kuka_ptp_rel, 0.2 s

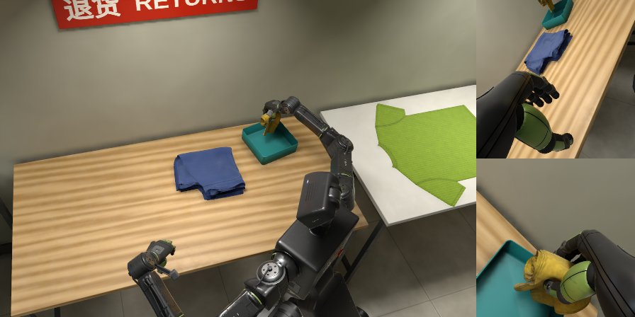R joints 65 63 -49 71 57 -64 23, 597 -530 188, 8 -3 -100, 94 -32 9, 21, tips 15 29 124, 21 64 126, 4 65 125, -13 60 122, -27 61 109. L joints 70 87 -54 100 126 -82 -54, 385 373 262, 3 -8 -100, -34 94 -8, 59, tips 15 -10 125, 21 -84 125, 4 -84 125, -13 -85 121, -28 -87 110. Torso joints 407. Base. Camera -169 803 1673, 37 -53 -77, -77 -64 8

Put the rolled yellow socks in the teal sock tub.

R: PTP_REL {A1 -1.01, A2 -0.71, A3 -0.13, A4 -1.20, A5 -0.36, A6 1.57, A7 -0.15}
R: GRIP(18.0)
L: GRIP(59.5)
